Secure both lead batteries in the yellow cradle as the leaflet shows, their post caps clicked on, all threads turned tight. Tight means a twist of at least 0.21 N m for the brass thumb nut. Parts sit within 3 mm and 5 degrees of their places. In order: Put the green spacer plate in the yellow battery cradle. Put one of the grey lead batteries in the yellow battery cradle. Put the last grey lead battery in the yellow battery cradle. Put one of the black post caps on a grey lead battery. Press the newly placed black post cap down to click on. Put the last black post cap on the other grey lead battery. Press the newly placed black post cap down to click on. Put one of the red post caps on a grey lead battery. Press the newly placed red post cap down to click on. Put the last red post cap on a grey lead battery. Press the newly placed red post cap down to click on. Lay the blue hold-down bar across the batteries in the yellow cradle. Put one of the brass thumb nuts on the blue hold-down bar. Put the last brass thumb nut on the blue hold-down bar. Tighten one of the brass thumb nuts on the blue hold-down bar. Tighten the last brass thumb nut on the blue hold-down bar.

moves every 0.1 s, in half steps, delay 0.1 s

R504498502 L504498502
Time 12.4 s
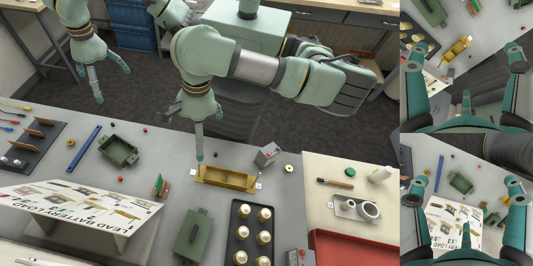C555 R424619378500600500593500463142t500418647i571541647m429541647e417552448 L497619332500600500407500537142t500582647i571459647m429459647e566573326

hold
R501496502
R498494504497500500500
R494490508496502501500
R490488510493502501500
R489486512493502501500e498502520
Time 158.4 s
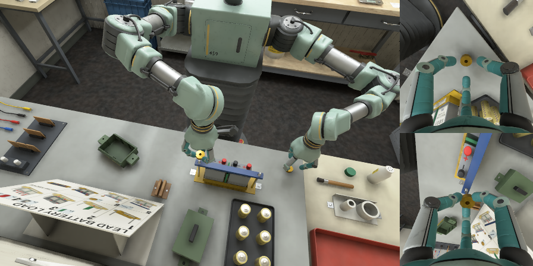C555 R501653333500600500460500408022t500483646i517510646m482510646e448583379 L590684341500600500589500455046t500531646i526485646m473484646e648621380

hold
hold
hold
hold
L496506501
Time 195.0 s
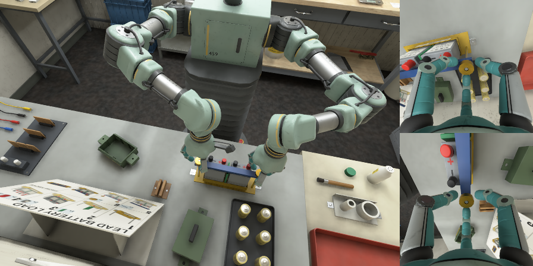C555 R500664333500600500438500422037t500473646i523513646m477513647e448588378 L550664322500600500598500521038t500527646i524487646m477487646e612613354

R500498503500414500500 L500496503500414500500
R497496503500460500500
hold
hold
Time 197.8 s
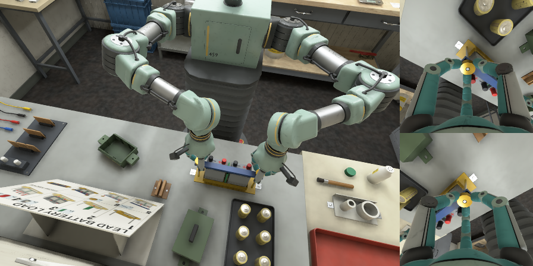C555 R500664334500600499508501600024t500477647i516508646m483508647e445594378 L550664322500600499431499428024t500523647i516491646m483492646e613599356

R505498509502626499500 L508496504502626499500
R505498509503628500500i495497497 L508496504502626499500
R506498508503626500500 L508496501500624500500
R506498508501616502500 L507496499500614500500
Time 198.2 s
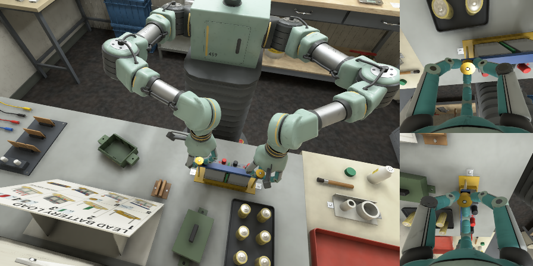C555 R501664333500600500578500563024t500477647i516508645m483508647e445597377 L551664322500600500400500501024t500523647i517491646m484493646e613596356

R508498506500604500500 L507496499499604498500
R507498505500596500500e509524492 L506496498499596498500
R508498504502594499500e509526492 L505496496499594498500
R508498504502594499500e508526494 L503496495500594500500t500488495m509500497
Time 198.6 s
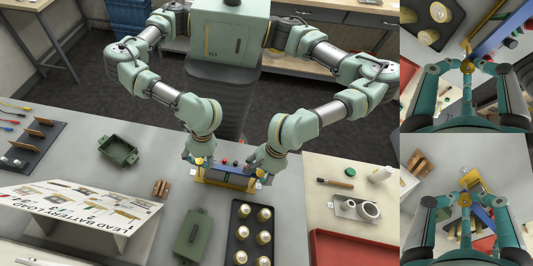C555 R501664333500600499600500503024t500477647i516508645m483509647e445600376 L551664322500600500421500561024t500523647i516490646m484494645e612594356

R507498502502594499500i495497498m509493495 L502496493499594498500
R507498502502594499500 L502496493499594498500
R508498501502594499500 L501496492499592498500t500489496i494506497
R507498499500594500500t500512495m508491495 L499496493500592500500
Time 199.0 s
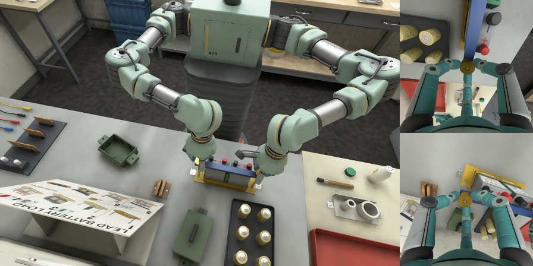C555 R501664332500600500584500446024t500477647i517507646m484509646e446603376 L551665321500600500469500595024t500523647i516489646m483494646e611592356

R507498499500588500500 L498496491498588501500
R507498499500560500500 L501496494498560501500
Ri491500497m506494497 L503496495498530501500t500488495i498506498m507503497
R511498501
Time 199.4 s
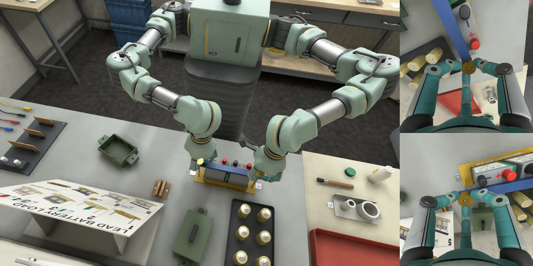C555 R500664332499600500556501417024t500477647i519505646m485507646e446605376 L550664321500600500509500600022t500524647i513490645m485491646e610591356

hold
Lm506504497
hold
hold
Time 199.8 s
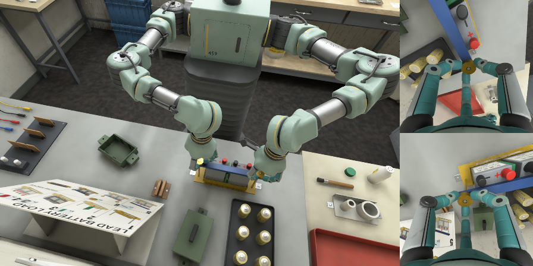C555 R500664332499600500555501416024t500476647i518506646m484507646e446605375 L550664321500600501511499599022t500524647i514491645m486491646e610591356

Li498505499m505505497
Ri492501497
hold
hold
R507498502t500509496i495500498m504496497 L503498497497496500500t500491496i499504499m503504498
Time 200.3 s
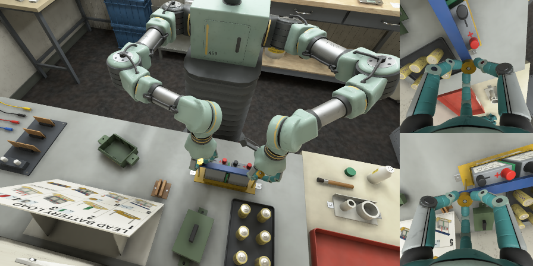C555 R500664332499600500554501416024t500476647i518507646m484507646e446605375 L550664321500600501511500599023t500524647i514491646m485491646e610591356

R505498503499494498500t500503499i499500500m501499499 L503498500497494500500t500497499i500501500m501501500
R503498503499492498500t500499500i501500500m500501500 L503498503499492498500t500501500i501499500m499499500
R499498506500486500500t500498500i502501500m498501500 L501496507500486500500t500502500i502498500m498499500
R498498507502454499500t500497500i503502500m497502500 L500498510500452500500t500503500i503498500m497498500
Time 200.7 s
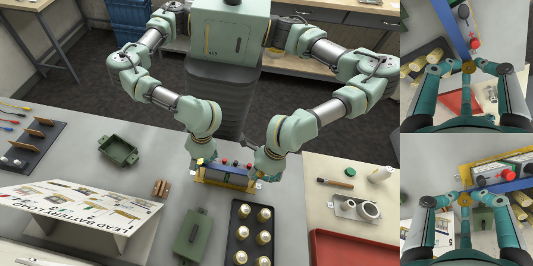C555 R501664332499600500556500417026t500475647i518507646m483507646e445605376 L550664321500600500509500600024t500525647i515491646m485491646e610591356

R496498508502416499500t500496500i504502500m496503500 L499498511500416500500t500504500i505497500m495497500
R496496508500390500500i505504500m493506500 L498498510500392500500t500502499i507497500m493497500
R497496505500384500500t500499499i503504500m495505500 L497496505500386500500m493497500
R498496504500384500500t500501499i502504500m497504500 L498496504500384500500m496498501
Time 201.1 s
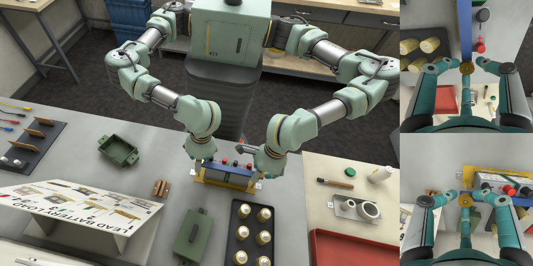C555 R500664332500600500586500449035t500471647i522509646m478510646e445603376 L550664322500600500465500594034t500529647i520488646m480488646e610592356

R500498503500384500500i501503501 L500496503500384500500t500499500i502499501m498499501
R500498503500384500500 L500498503499384498500
R498498504500384500500 L498498501499384498500
R498496504500384500500 L498498504500384500500
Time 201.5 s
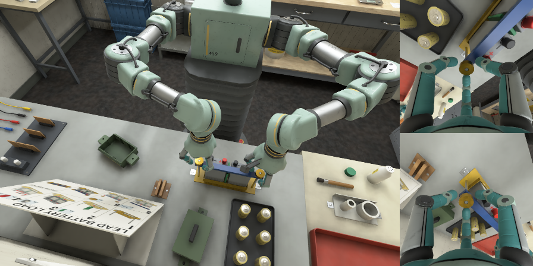C555 R500664333499600500595500530040t500472646i524514647m476514646e445599377 L550664322500600500407500537040t500528647i524486647m476486647e611595356

R498498504500384500500 L498496504498384501500
R500498503500384500500 L500496503500384500500
R500496503500392500500 L500498503500390500500
R498496501500430500500 L500498503500428500500
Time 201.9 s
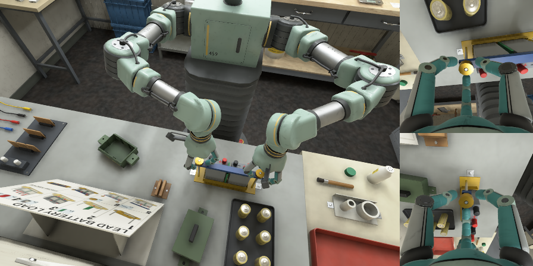C555 R500664333500600500557500582040t500472646i525514647m476514646e445596377 L550664322500600500404500473040t500528647i524486647m476486647e612597355

R497498503500472500500 L498496501500472500500
R497498503
hold
L498498504
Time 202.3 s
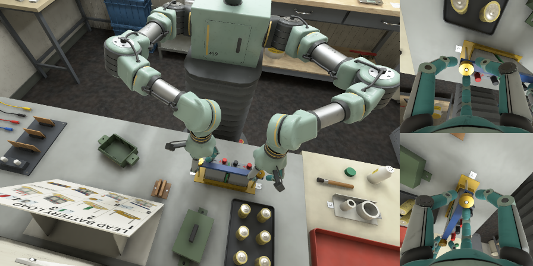C555 R500664333499600500530500595040t500472646i525514647m476514646e446595377 L550664322500600500416500445040t500528647i524486647m476486647e612598355

hold
hold
R500498503500502500500t500505500i495498500m504498500 L500498503499502498500t500495500i495503500m505503500
R500498503500504500500 L500496503499504498500
R498498504500506500500i495497500 L498496504500506500500t500495500i495503500m505503500
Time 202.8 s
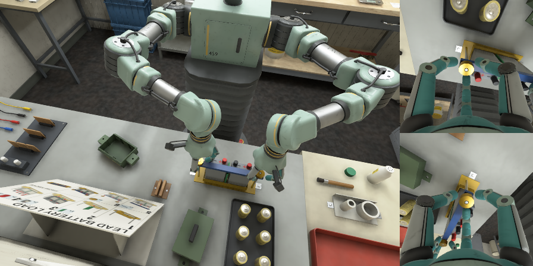C555 R500664333499600500532500595034t500475646i522513647m478513646e446595377 L550664322500600500416500446033t500524647i521488647m479488647e612598355

R498496504500506500500t500505500i496497500m504498500 L498496504500506500500t500495500i495503500m505503500
R498496504500506500500i496497500m504498500 L500498503500506500500t500495500i495503500m505503500
R500498503500508500500t500505500i495497500m504498500 L498498501500508500500t500495500i499501500m505503500
R500498503500516500500t500499500i499500500m504498500 L497498503500516500500t500495498i492505496m508504496
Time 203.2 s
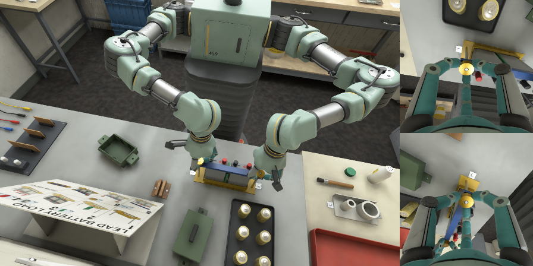C555 R500664333499600500536500593026t500479647i518510647m482511647e446595377 L550664322500600500413500450025t500521647i518489648m482490648e612598355

R500498503499524498500t500505498i493496497m505497498 L498498504500522500500t500485492i479512487m521511487
R498498504499528498500t500515492i480489488m517489490 L498498504498528501500t500477486i469518478m530517478
R497498503500526500500t500525487i469484479m527483481 L498496504498526501500t500480489i474516482m526514482
R498496504500520500500t500519491i474487484m522485486 L498496504500522500500t500478488i473517481m530515480
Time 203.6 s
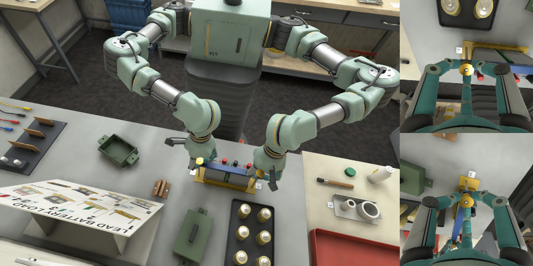C555 R500664333500600500550500587022t500481646i518508646m484511646e445596377 L550665322500600500407500464022t500519646i516490646m482492647e612597355

R498496504500514500500t500520489i471487481m524483483 L498494507500514500500t500476486i471519478m533516476
R497496505500510500500t500522488i467487478m526480480 L498494507500510500500t500475485i470520477m535516474
R497496505500508500500t500525486i464486475m528478477 L498494507500510500500
R497496505500510500500 L498494507500510500500
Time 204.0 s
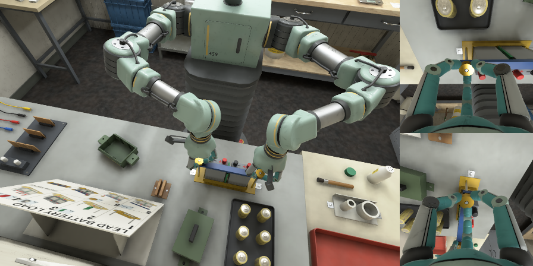C555 R500664333499600500556500583022t500482646i518507646m485512646e445596377 L550665322500600500404500471022t500519646i515490646m482492646e612597355

R497496505499510498500 L498494507500510500500i471520477m535515475
R497496505500510500500i464487476m528477477 L498494507500510500500
R497496505500510500500 L498494507499508498500
R497496505500510500500 L498494507499508498500
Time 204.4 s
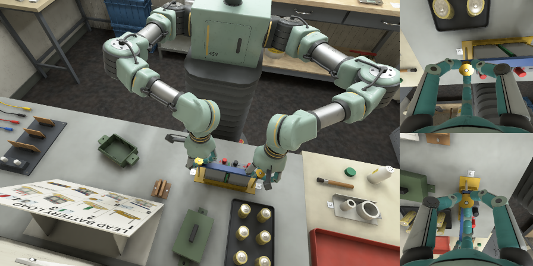C555 R500665333500600500560500580021t500482645i518506646m485512646e445596377 L550665322500600500403500476021t500519646i515490646m482492646e612597355

R497496505500510500500i464489476m528476477 L498494507500510500500
R497496505500510500500 L498494507500510500500
R498496504500510500500 L499494508500510500500
R498496504500510500500m527476477 L499494508500508500500
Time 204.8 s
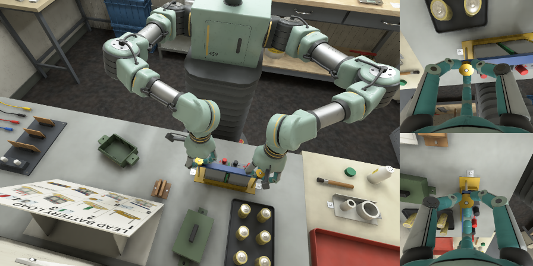C555 R500664333500600500565500576021t500482646i517507646m484512646e445597377 L550665322500600500402500482021t500519646i516490646m483491646e612596355

R498496504500510500500 L498494507500510500500
R499496506498510501500i464490475m527475476 L498494507500510500500
R498496504498510501500 L498494507500510500500
R498496504500510500500 L498494507500508500500m535515474
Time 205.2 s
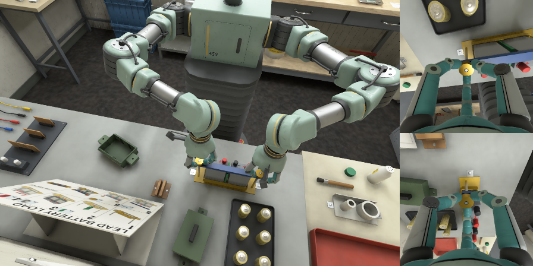C555 R500664333500600500569500573022t500482646i517508646m484511646e445597377 L550665322500600500401500487021t500518646i516491646m483491646e612596356

R498496504500510500500 L498494507500508500500
R498496504500510500500 L498494507500510500500
R498496504500510500500 L498494507500510500500
R498496504500510500500 L498494507500510500500
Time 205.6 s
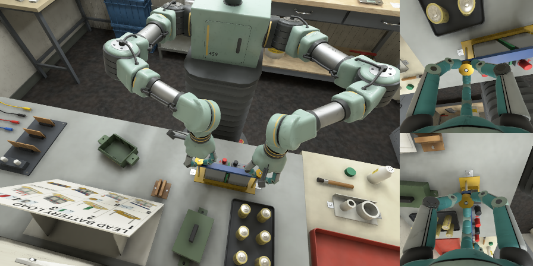C555 R500664333499600501573500568022t500482646i516509646m484511646e445597377 L550665322500600500400500493021t500518646i516491646m483491646e611596356

R498496504499510498500 L498494507500508500500
R498496504499510498500 L499494508500508500500
R498496504500508500500 L499494508500508500500
R498496504500506500500 L499494506500506500500
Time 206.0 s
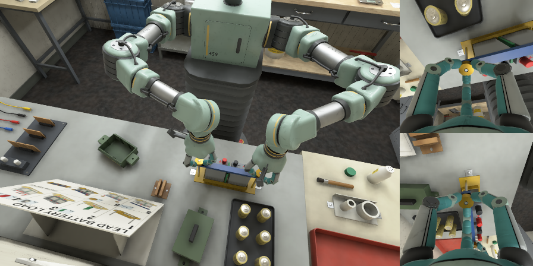C555 R500665333500600500576500565022t500482646i516509646m484511646e445597377 L550665322500600500400500498021t500518646i516491646m483491646e611596356

L499494506500504500500
hold
Ri464489476m528475476
hold
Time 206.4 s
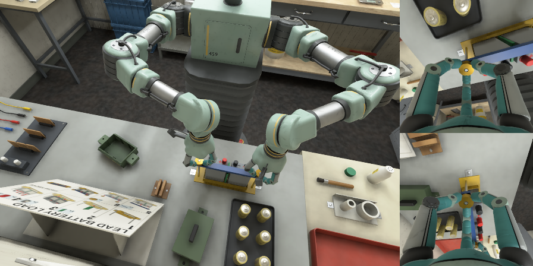C555 R500664333500600500577500564022t500482646i516509646m483511646e445597377 L550665322500600500400500500021t500518646i516491646m483491646e612596356

hold
hold
hold
Ri469484477 Li469517477
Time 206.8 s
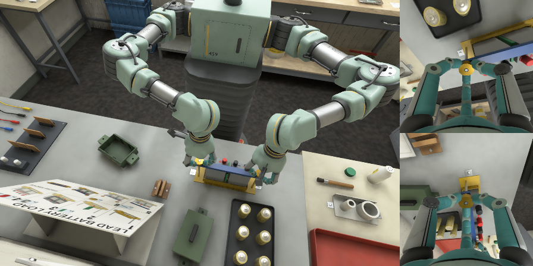C555 R500664333500600500577500564021t500482646i509515645m483510646e445597377 L550665322500600500400500500021t500519646i517492646m484491646e612596356

R498496504i478478481m529476475
Ri479477481
Ri479476481m530477475
hold
R497496503500508500500i480475481m530478475 L499494506500508500500
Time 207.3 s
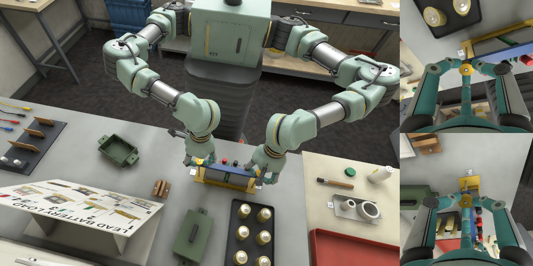C555 R500664333500600500577500564021t500481646i508516645m483509646e445597377 L550665322500600500400500500021t500518646i517492646m484490646e611596356

R497496503500518500500 L499494506500516500500t499475485i468516477
R497496503500524500500t500526485i481474481 L499494506500522500500
R497496503500526500500 L501494507500524500500
R495496504500526500500 L501494507500526500500
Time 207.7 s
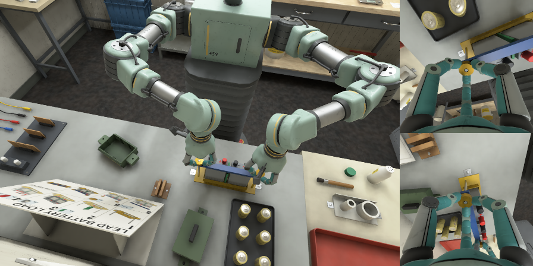C555 R500664333500600500583500556021t500480646i510514645m484509645e445597377 L550665322500600500400500510021t500518646i516491646m483491646e611596356

R495496504500528500500i480474481m528479477 L501494507500526500500
R495496504498524501500 L501494507502522499500
R494496505500518500500 L501494507500516497500
R494496505500512500500 L501494507499512498500
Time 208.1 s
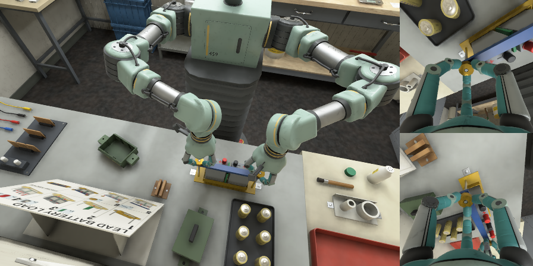C555 R501664333499600500591500542021t500480646i513512646m486511645e445598377 L550665322500600500403500525021t500518646i516490646m483491646e611595356

R494496505500510500500 L501494507500510500500
R494496505500510500500i478475480m525477477 L501494507500510500500
R494496505500510500500 L501494507500508500500
R492496506500512500500 L501494507500508500500
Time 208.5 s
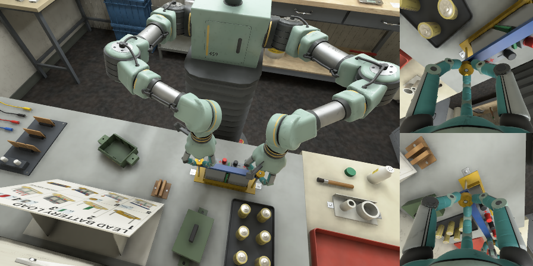C555 R501664333500600501593500537021t500480646i513512646m487511645e445598377 L550665322500600499405500531021t500518646i516490646m483491646e611595356

R494496508500512500500i478474481m524477478 L501494507500510500500
R494496508500512500500 L502494506500510500500
R494496508500510500500 L501494507500510500500t499475485i470518478m536514474
R494498508500510500500 L501494507502510499500
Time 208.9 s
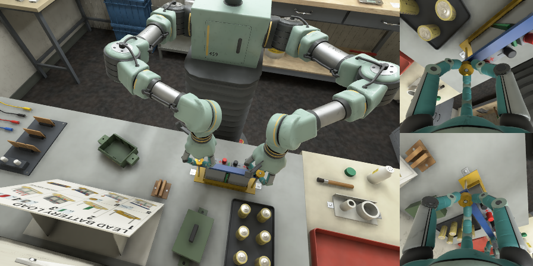C555 R501664333500600500595500531021t500480646i514511646m487511645e445598377 L550665322499600499407500536021t500518646i516490646m483491646e611595356

R494498508500510500500t499528484i479474481m523477479 L502494506502510499500
R494496508500512500500 L502494506499510498500
R494496508500512500500 L502494506499508498500
R494498508500512500500 L502494506500510500500
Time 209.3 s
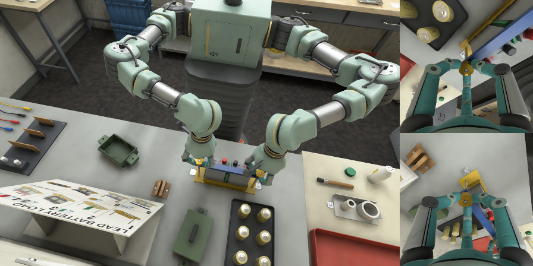C555 R501664333500600500596500527021t500480646i514511646m487511645e445598377 L550665322500600500409500541021t500518646i516490646m483491646e611594356

R494498508500510500500i479475481m521476479 L502494506500510500500
R494496508500508500500
hold
hold
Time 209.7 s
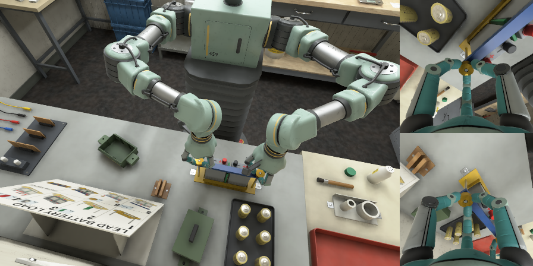C555 R501664333500600500597500522021t500479646i514510646m487511645e445599377 L550665322500600499411500545021t500518646i516490646m483491646e611594356

Ri480474482m520476480
hold
hold
hold
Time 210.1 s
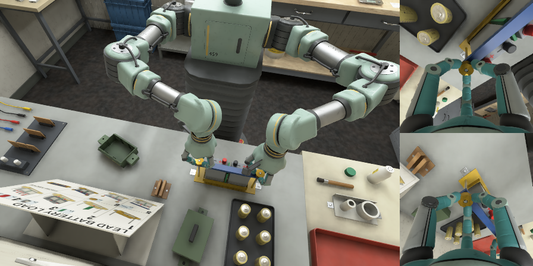C555 R501664333500600500598500522021t500479646i515510646m487511645e445599377 L550665322500600499411500545021t500518646i516491646m483491646e611594356

Lt499475485m536514474
Ri481474482m519475480 Lt499475485
Lt499475485
R494496508500508500500 L502494506502508499500t499475486
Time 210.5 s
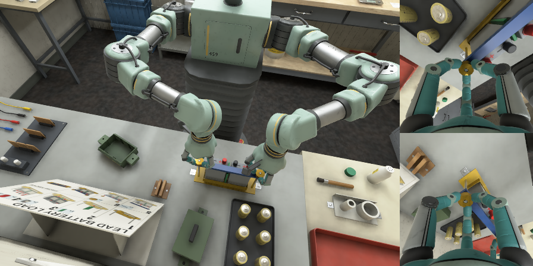C555 R501664333500600500598500522021t500479646i515510646m487510645e445599377 L550665322500600499411500545021t500518646i516491646m483491646e611594356

R494496508500514500500 L502494506502518499500t499475485
R494496508500520500500 L502494506500524500500t499475485m536514473
R494496508500520500500m518475481 L502494506499526498500t499475485
R494496508500518500500 L502494506499526498500t499475485
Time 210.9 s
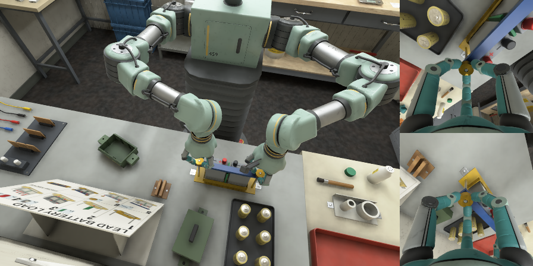C555 R501664333500600500599500515021t500479646i516508646m487510645e445599376 L550665322499600500416500554021t500518646i516490646m483491646e611594356

R492496509500514500500 L502494506499526498500t499475485
R492498509500512500500t500529483i479477483m517474482 L502494506500520500500t499475485
R493498511500512500500 L504494505500516500500t499475486m536514474
R495496509500512500500 L504494505500512500500t499476486
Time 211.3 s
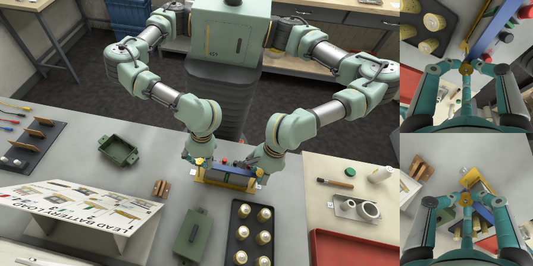C555 R501664332500600500600500507021t500479646i517508646m487511645e445599376 L550665322500600499424500565021t500518646i516490646m483491646e611593356

R495496509503512500500 L504494505500510500500t499475486
R495498509503512500500 L504494505500508500500t499475485
R495498509500512500500i478478483m516473482 L504494505500508500500t499475485
R493496511500512500500 L504494505499510498500t499475485
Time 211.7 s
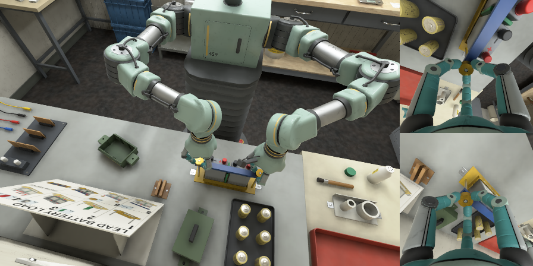C555 R501664332500600500600500501021t500479646i517507646m487511645e445600376 L550665322499600500428500570021t500518646i516490646m483491646e611593356

R493496511500512500500 L504494505499510498500t499475485
L504494505500510497500t499475485m537513473
L504494505502510499500t499475485i471519478
L503494503500510500500t499475485
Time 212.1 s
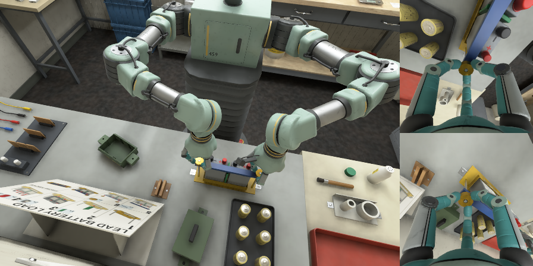C555 R501664332500600499600500497022t500479646i518507646m488511645e445600376 L550665322500600500433500574022t500518646i516489646m483491646e611593356

Ri477479482m515472482 L503494503500510500500t499475485i471520478
L503494503499510498500t498475485m537512473
L503494503499510498500t498475485
L503494503499510498500t498475485i471521478
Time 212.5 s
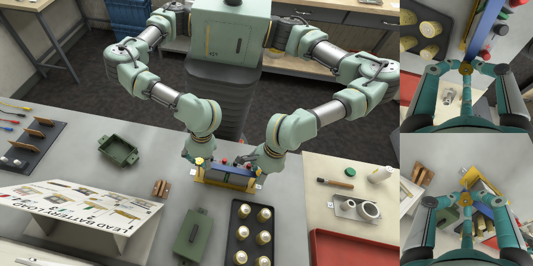C555 R501664332500600499600500497022t500479646i517507646m488511645e445600376 L550665322500600500437500577022t500519646i516489646m483492646e611593356

L503494503500510500500t498475486
Lt498476486m537510474
Rt501529483i476480482m514472483 Lt498476486i470523477
Lt498476486
